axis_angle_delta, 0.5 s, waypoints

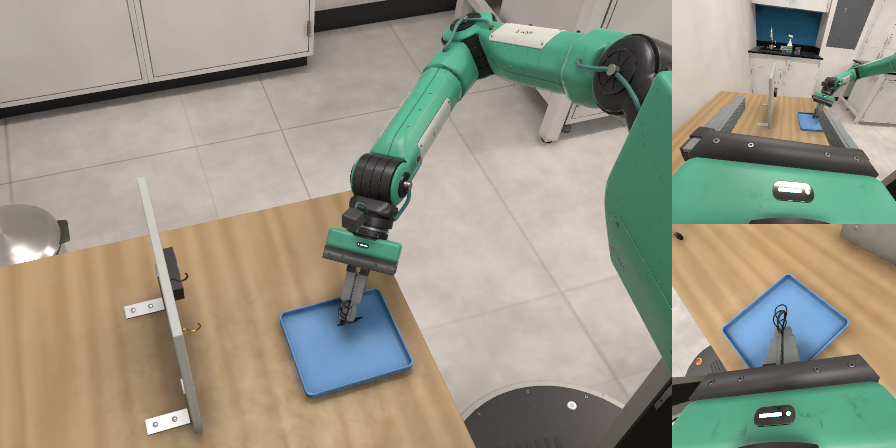R 476 -171 44, 33 66 -67, 90 -44 0, 1. L 628 245 311, 13 -99 -7, -99 -13 -9, 110. Camera 651 425 985, -15 -63 -76, -98 18 5

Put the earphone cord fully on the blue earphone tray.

right position: 0.5 1.0 -1.6; rotation: -0.95 0.29 -0.13 2.2; gripper: 0.1
left position: 0.0 0.0 0.0; rotation: -0.56 -0.82 -0.10 0.1
